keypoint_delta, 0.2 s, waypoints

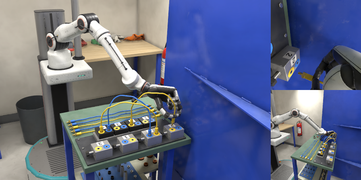R 208 656 1147, 39 46 -80, 90 -1 43, 0, tips 25 56 154, 27 72 156, 9 64 89, -14 61 79, -31 59 72. Base. Camera 787, 1 41 91, 100 -2 0

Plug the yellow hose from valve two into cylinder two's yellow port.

R500511501499501499499501499t504524486i505477484m500500500r500500500l501500500 B500500500
